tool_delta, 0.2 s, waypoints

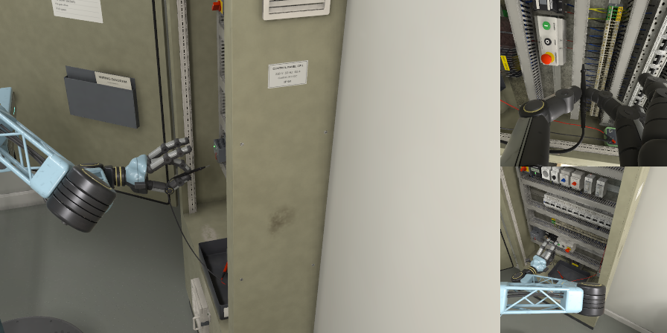R -193 999 1495, 97 7 22, 6 -100 6, 3, tips 0 -15 175, 30 94 176, 0 12 178, -30 97 176. Camera 1465, 1 55 84, 100 -1 0

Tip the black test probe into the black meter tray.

R520456501511516495497t500514494i500500500m500479490r500500500
